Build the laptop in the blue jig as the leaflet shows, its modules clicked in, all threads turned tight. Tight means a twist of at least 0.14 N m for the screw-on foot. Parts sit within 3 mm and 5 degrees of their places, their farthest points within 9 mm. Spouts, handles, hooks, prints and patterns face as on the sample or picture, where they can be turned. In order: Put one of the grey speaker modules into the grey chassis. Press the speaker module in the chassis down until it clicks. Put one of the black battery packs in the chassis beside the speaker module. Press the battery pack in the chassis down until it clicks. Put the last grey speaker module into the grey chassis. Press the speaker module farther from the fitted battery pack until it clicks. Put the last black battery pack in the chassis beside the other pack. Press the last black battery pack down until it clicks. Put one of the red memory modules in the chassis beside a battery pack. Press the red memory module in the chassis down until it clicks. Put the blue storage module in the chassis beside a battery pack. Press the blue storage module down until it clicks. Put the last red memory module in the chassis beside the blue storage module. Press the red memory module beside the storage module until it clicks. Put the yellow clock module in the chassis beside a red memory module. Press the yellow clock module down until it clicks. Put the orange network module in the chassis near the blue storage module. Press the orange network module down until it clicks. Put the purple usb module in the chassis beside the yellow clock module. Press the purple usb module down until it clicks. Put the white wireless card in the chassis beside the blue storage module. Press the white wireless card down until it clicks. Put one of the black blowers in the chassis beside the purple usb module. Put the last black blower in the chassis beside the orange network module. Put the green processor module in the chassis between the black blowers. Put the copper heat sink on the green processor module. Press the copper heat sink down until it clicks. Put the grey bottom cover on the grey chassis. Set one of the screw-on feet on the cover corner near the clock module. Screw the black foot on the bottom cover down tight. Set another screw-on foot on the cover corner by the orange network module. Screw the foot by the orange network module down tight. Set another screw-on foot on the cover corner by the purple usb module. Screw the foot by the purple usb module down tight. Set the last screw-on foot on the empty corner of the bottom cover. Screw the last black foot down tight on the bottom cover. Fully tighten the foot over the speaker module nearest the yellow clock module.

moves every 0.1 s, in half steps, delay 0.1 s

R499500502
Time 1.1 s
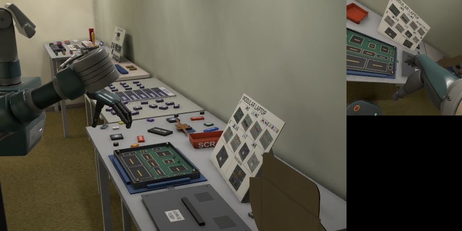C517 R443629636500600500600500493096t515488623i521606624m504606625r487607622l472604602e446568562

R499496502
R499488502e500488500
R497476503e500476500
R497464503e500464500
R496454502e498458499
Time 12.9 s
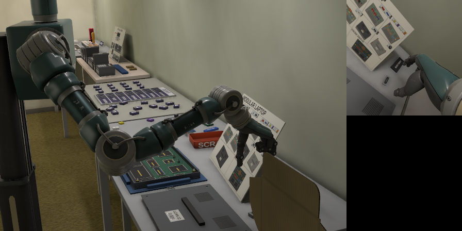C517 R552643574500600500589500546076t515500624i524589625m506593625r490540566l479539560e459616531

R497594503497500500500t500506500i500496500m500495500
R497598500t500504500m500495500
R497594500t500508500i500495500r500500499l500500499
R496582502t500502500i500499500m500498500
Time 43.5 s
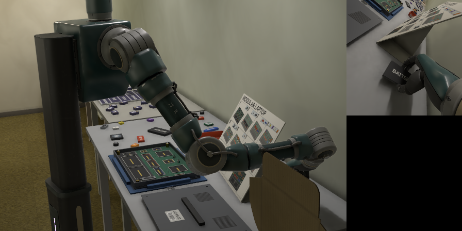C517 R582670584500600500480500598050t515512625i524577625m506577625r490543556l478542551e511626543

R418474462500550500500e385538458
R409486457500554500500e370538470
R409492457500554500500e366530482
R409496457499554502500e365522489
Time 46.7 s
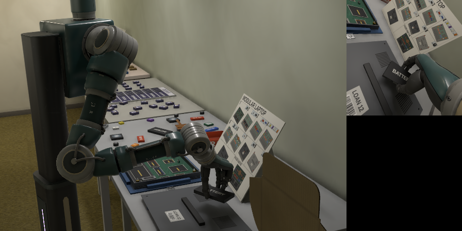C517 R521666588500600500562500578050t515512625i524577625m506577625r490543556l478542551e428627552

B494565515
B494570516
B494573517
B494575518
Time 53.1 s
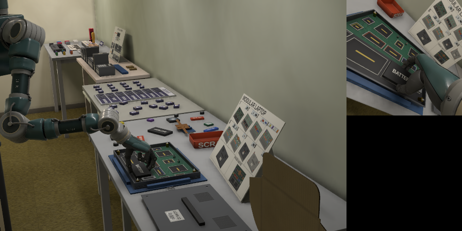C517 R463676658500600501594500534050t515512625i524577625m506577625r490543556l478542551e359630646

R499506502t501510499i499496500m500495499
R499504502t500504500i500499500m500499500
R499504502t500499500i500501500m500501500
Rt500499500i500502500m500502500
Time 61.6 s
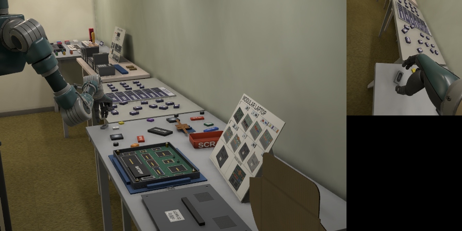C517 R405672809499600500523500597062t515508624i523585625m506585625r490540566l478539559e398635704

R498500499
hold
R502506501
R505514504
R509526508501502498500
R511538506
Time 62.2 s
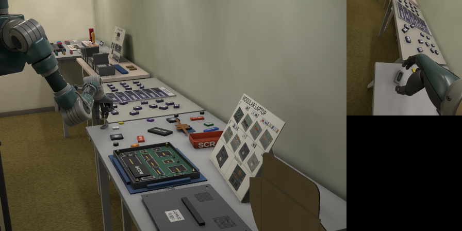C517 R406674809500600500523500597062t515508624i523585625m506585625r490540566l478539559e398635704

R508540506500502500500t500506500i500495500m500495500
R502536501
R499524502t500506500i500495500m500495500
R498514499t500505500i500495500m500495500
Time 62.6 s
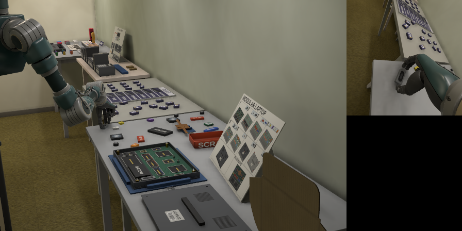C517 R408682810499600500524500597053t515513624i523581625m506581625r490540566l478539559e397635705

R497504500t500504500i500495500m500495500
Rt500504500i500495500m500495500
Rt500499500i501500500m500495500
Ri500501500m500495500
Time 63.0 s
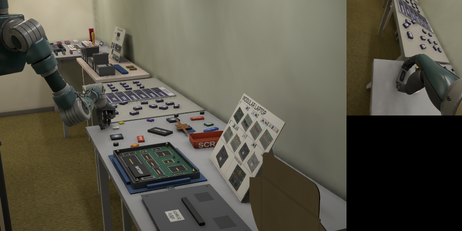C517 R408682811500600501524499597046t515515624i524577626m506577625r490540566l478539559e397635705

Rt500504500i500498500m500499500r500500499
Rt500510499i499495499m500497499r500500497l501501498
hold
R497502497t500510499i500495499m500496499r500500497l501501497
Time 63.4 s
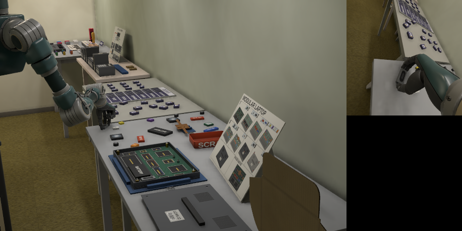C517 R408682811500600500524500597045t515516624i523576625m506576625r490540564l479539558e397635705

R498490499r500500497
R498474499m500496499r500500497l500500498
R500442497t501509499r500500497l500500498
R503422487
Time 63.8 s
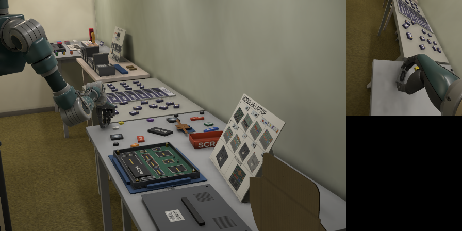C517 R408677810500600500524500597045t515516624i524576625m506576625r490540561l479540555e398635705

R515428456r500500497l500501498
R530450421
R540476396r500501497l500501498
R542488390
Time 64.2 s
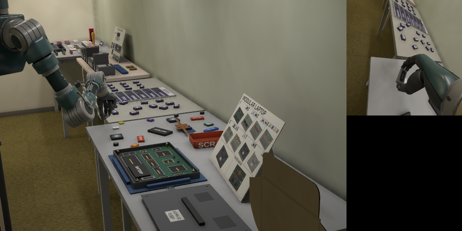C517 R413666797500600500524500597045t515516624i524576625m506576625r490541558l479541553e404633693

R541498389
R541500392498502499500r499501499l500501498
R541500392498512499500
R541500389500524500500
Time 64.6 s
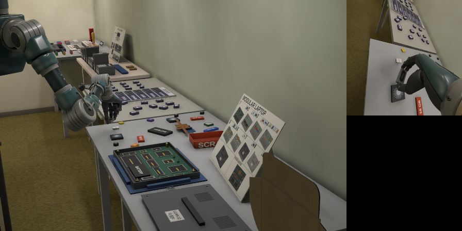C517 R422666775500600500527500596045t515516624i524576625m506576625r490542556l478542551e407629671

R541500389500536500500
R541502389498544499500
R539502391498548499500
R541502389497550500500
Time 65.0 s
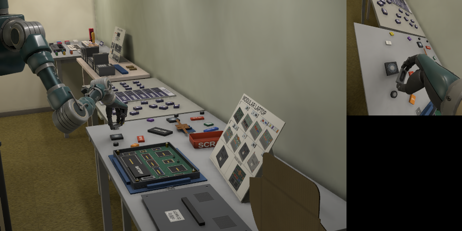C517 R431666753500600500552499585045t515516624i524576625m506576625r490542556l478542551e402624651

R541500389499550502500
R542500387498550499500
R541502389498550499500
R541502389498550499500
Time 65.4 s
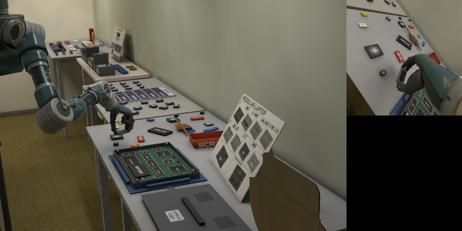C517 R440666731500600501578500563045t515516624i524576625m506576625r490542556l478542551e391619637

R539506391497550500500
R537512394497548500500
R528528417498534499500
R518542445498520499500
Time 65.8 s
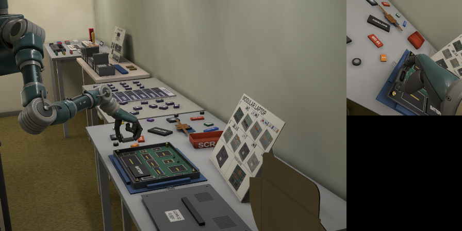C517 R448668711500600500593500536045t515516624i524576625m506576625r490542556l478542551e380617631

R507544475
R503532493
R499518502500500500500e502500501
hold
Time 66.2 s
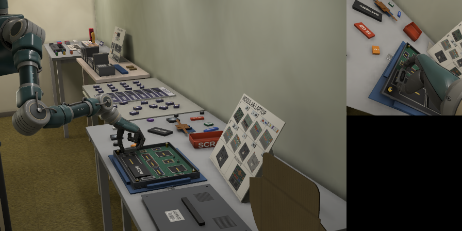C517 R449675707500600500594500533045t515516624i524576625m506576625r490542556l478542551e378618631

hold
hold
Rt502509499i499495500r500501499
hold
hold
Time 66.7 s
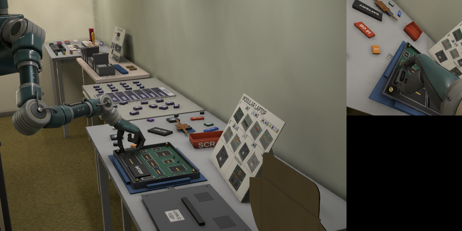C517 R449675707500600500594500533045t516516624i524576625m506576625r490542556l478542551e378618631

hold
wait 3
R496500502
R493502502
R492504501
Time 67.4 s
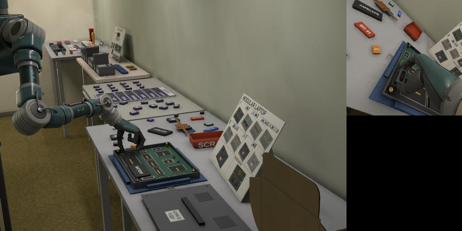C517 R449675707500600500594500533045t516516624i524576626m506576625r490543555l478542550e377618631

R493504502500498500500
R496506502
R497508500
R497508500
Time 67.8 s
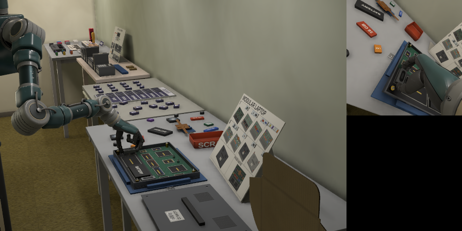C517 R448676707500600500594500534045t516516624i524576626m506576625r490543555l478542550e377618631

R499506502t500507500i500496500m500497500
R499504502t500502500i500499500m500499500
R499502502t500499500i500501500m500501500
Rt500499500
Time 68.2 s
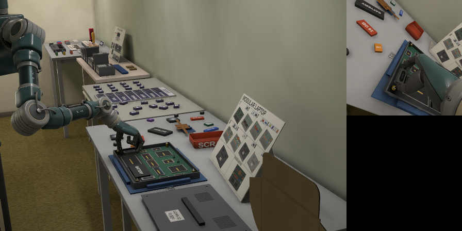C517 R448677708500600500594500534046t516516625i524576626m506576625r490543555l478542550e377618631

Rt500498500i500502500m500502500
Rt500498500i500503500m500503500
Rt500497500i500504500m500503500
Ri500504500
hold
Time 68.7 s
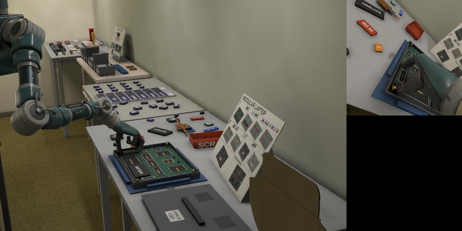C517 R448677708500600500594500534052t516513625i524580626m506580625r490543555l478542550e377618631

Ri500502500
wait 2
R499498502
R499490502
R499482502r500499502l500499501
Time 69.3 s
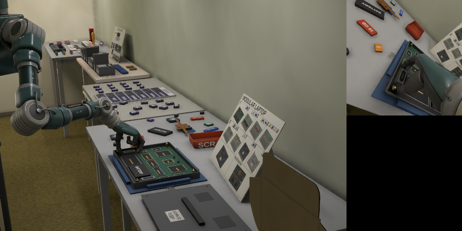C517 R448677708500600500594500534055t516512625i524582626m506580625r490543555l478542550e377618631

R499480502m500501500l501497503
R502484501i500499500r500500505l500499504
R513486506502500494500t499501500r500499504l501498504
R528488510503500490500r500499507l501499505
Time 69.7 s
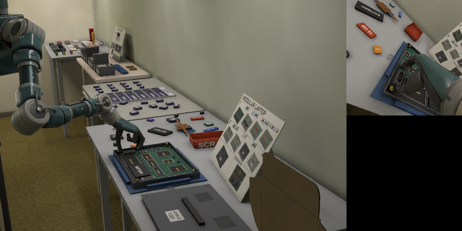C517 R449673708501600501594499534055t516512625i524582626m507581625r490542560l478540554e378617631

R538492513504502485500l501499504
R538496513504502485500r500499504l500500503
R522504508r500500502
R507510503l500500501
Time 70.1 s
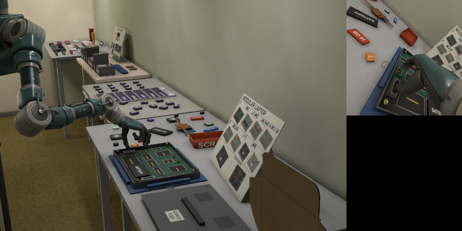C517 R456673710510599503594490533054t515512625i524582626m507581625r490540565l478539558e378620634

R499516502r500500501
R496518502
R497524500
R497530500
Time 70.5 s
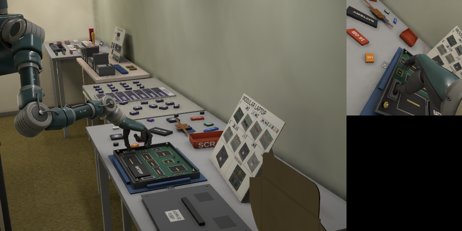C517 R456674710510599504594490533054t513512624i524582626m507581625r490540566l478539559e378621635

R498534499t502500500
hold
R498534496t504500501
hold
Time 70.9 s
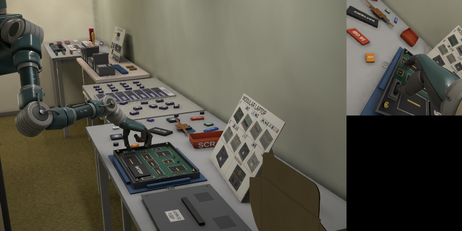C517 R456674711508600503594491533055t513512623i524582626m507581625r490540566l478539559e380620635

hold
Rt504501502
hold
R496528499t505501502
R496520499
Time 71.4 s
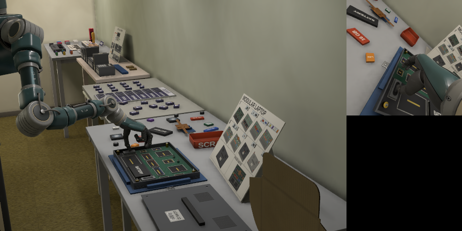C517 R456674710508600503594492533055t514512624i524582626m507581625r490540566l478539559e380620635

R496510499
R496498499e485498493
R498484506502500494500t505494501i500506500m500506500
R502468520501498496500t504492500
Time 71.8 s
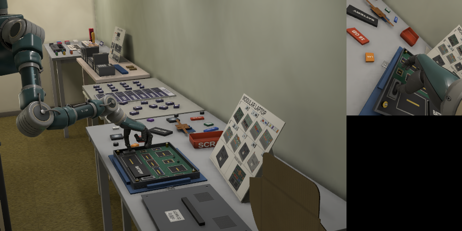C517 R456674710508600503594492533054t517512625i524582626m507581625r490540566l478539559e380620634

R512460546501492498500t498494499
R524466578499484502500t496498499m500502500
R535478603497478503500
R538490615499474504500
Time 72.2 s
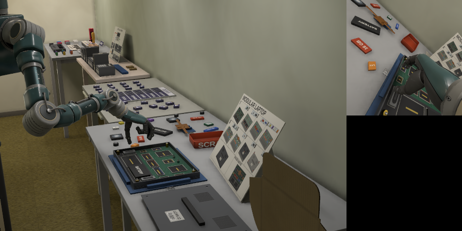C517 R459667721508600503591491540066t516506625i524587626m507587625r490540566l478539559e392622641

R537496617499474504500
R537498617499474504500
R537496617499474504500
R535498616499474504500
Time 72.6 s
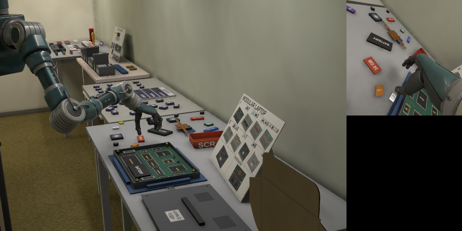C517 R467666744504600503583495556066t515506625i524587626m507587625r490540566l478539559e408624658

R534500614497476503500
R534502614497476503500
R530508606497476503500
R525516590499480502500
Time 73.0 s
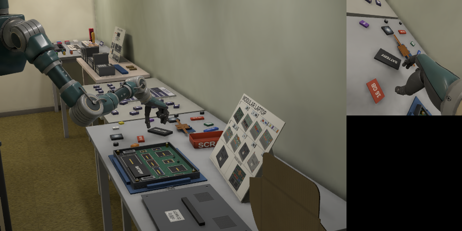C517 R475667767501600500572499569066t515506625i524587626m507587625r490540566l478539559e418623680

R517524562500486500500
R508524535
R500520513500498500500
hold
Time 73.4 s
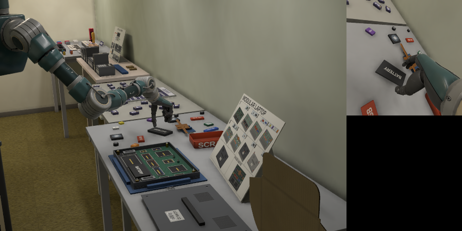C517 R479671778500600500566500575066t515506625i524587626m507587625r490540566l478539559e420623689

hold
hold
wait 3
R494508508
R491518518500502500500
